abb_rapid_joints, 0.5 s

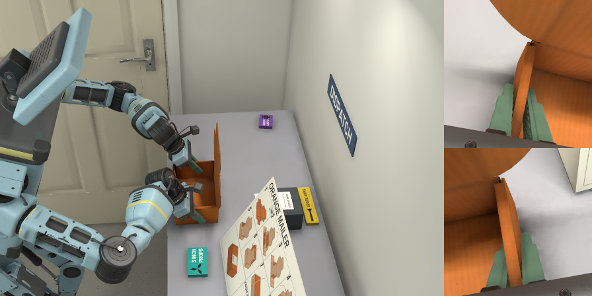R joints 89 25 -83 100 36 -82 76, 573 -76 874, 56 0 -83, 0 -100 0, 9. L joints 79 31 -67 105 32 -86 64, 576 132 895, 57 -1 -82, 0 -100 1, 13. Torso joints 441. Base. Camera 540 -1266 2200, 6 75 -65, 100 -8 0
T_ROB_R: MoveAbsJ [88.9,24.5,-82.6,99.6,35.6,-81.6,76.0], vmax, fine, tool0;
T_ROB_R: g_MoveTo 9.0;
T_ROB_L: MoveAbsJ [79.0,31.1,-66.8,105.5,32.1,-85.5,64.4], vmax, fine, tool0;
T_ROB_L: g_MoveTo 12.5;
Set_torso [441.2];
Set_base [0.0,0.0,0.0];

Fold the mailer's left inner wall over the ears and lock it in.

T_ROB_R: MoveAbsJ [88.9,24.6,-82.9,99.6,34.8,-81.4,76.1], vmax, fine, tool0;
T_ROB_R: g_MoveTo 0.0;
T_ROB_L: MoveAbsJ [78.3,30.7,-67.6,104.1,30.7,-84.7,64.0], vmax, fine, tool0;
T_ROB_L: g_MoveTo 5.8;
Set_base [0.0,-0.1,0.0];
